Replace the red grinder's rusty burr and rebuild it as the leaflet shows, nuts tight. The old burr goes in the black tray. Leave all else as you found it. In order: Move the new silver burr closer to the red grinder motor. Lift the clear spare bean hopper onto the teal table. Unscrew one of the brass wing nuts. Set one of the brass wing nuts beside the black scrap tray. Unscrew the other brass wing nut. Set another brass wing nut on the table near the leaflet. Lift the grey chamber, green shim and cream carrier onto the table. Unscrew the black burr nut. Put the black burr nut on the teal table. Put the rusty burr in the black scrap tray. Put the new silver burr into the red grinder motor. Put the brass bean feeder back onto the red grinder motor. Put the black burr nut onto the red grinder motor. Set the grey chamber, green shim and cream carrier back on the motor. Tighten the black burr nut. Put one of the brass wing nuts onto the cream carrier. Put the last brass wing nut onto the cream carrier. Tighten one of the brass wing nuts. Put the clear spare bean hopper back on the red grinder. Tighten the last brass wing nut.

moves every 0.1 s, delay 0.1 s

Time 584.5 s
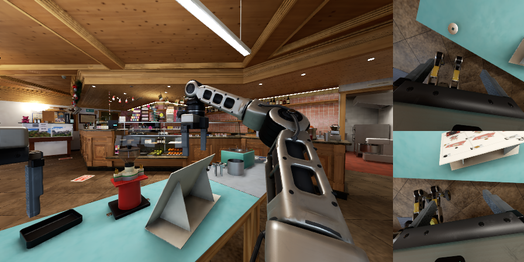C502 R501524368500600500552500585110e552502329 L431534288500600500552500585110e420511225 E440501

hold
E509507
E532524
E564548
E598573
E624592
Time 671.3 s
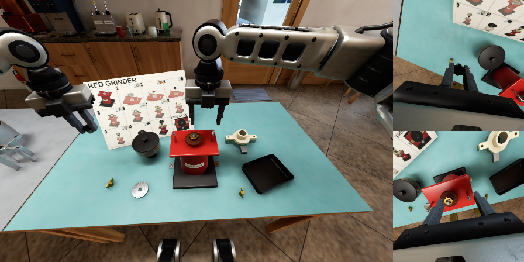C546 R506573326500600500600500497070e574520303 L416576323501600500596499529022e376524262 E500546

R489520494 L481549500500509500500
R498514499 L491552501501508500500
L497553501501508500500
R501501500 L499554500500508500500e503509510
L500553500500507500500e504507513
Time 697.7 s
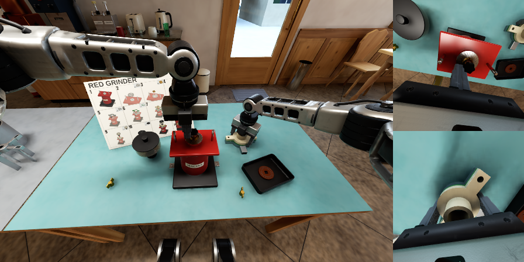C546 R556628354500600500573500431080e590548296 L494579321500600500600500502000e424517304 E500546

L506500517
L515500512
L521500504e520497504
L522500499
L518500492
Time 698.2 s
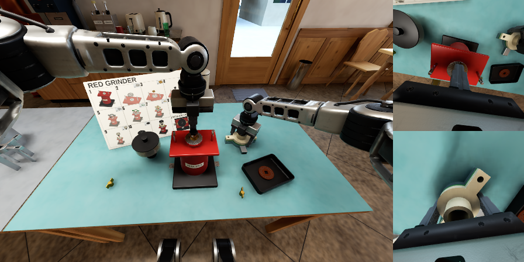C546 R556627354500600500573500431080e590547296 L499579328500600500600500503000e430517305 E500546

L512500484
L507495482
L504487488
L496484497
L484490499
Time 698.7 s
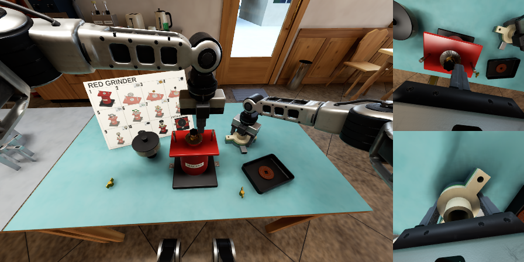C546 R556627354500600500573500431080e590548296 L504575323500600500600500502000e435515305 E500546

L480496499
L489499500
hold
hold
hold
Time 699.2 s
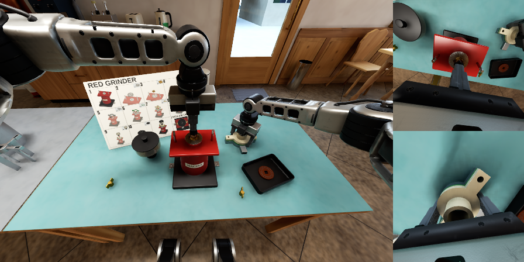C546 R556627354500600500573500431080e590547296 L499574323500600500600500503000e429514304 E500546

L500500499500478500535
L500500500500457500500e501491498
L500500500500450500500
L500499500500449500500
L500500500500449500500
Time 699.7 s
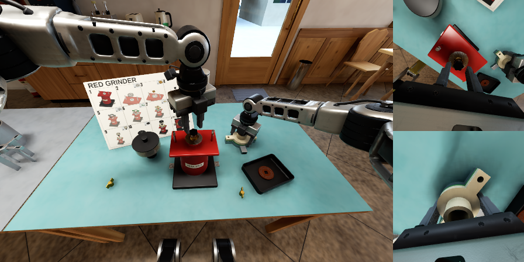C546 R556628354500600500573500431080e590548296 L499574322500600500581500559035e429512304 E500546

L500501500500453500500e502492498
L500506500500470500500
L500511500500489500500
L500514500
L500512500
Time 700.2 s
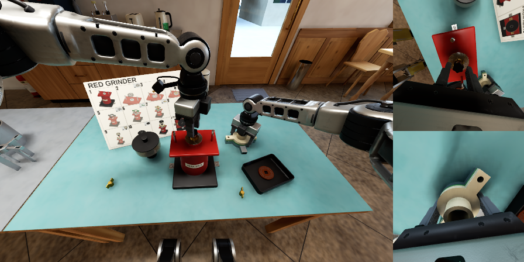C546 R556628354500600500573500431080e590548296 L499577323500600500537500593035e430510303 E500546

L500507500
hold
hold
L500500500
L500500500500500500465
hold
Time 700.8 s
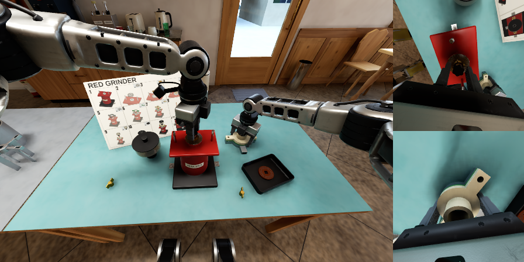C546 R556628354500600500573500431080e590548296 L499580322500600500538500593035e430512304 E500546

hold
hold
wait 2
L500500500500521500500
L500500500500543500500
L500500500500550500500e498505501
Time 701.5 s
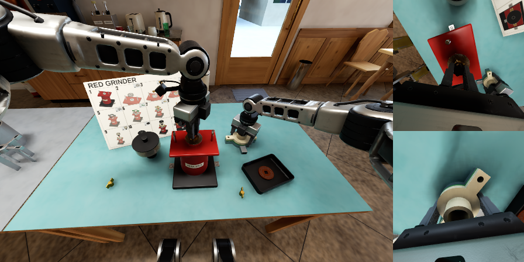C546 R556628354500600500573500431080e590548296 L499580322500600500557500582022e430513304 E500546

L500500500500550500500
L500500500500551500500
L500500500500551500500e499506501
L500500500500551500500
L499500500500551500500
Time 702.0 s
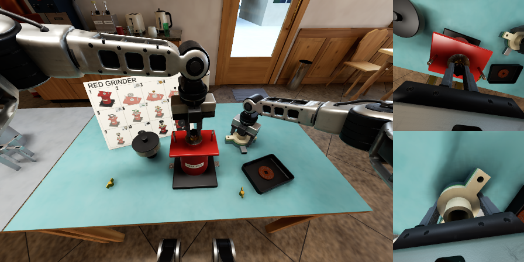C546 R556628354500600500573500431080e590548296 L499580323500600500600500501022e429516305 E500546

L499500500500551500500e500505501
L499500500500551500500
L499500500500551500500
L499500500500551500500e498502500
L499500500500551500500
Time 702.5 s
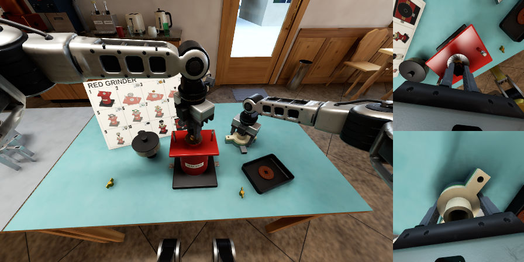C546 R556628354500600500573500431080e590548296 L499580322500600500558500419022e429520305 E500546

L499500500500551500500
L499500500500551500500
L499500500500550500500e499503500
L499500501500551500500
L499500501500551500500
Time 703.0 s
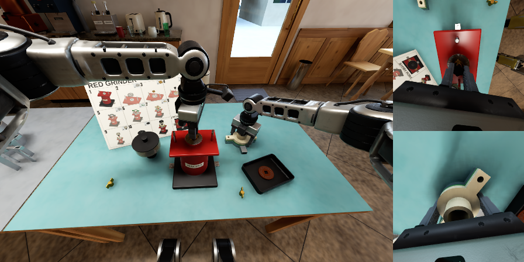C546 R556627354500600500573500431080e590547296 L499580322500600500468500405022e428522306 E500546

L499500501500551500500e499501500
L499500501500552500500
L499501501500553500500
L500500500500500500500
hold
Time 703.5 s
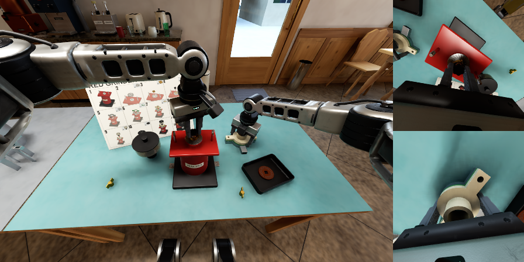C546 R556628354500600500573500431080e590548296 L499580323500600500408500462024e428524306 E500546

hold
L500500500
hold
L500500500500501500513
hold
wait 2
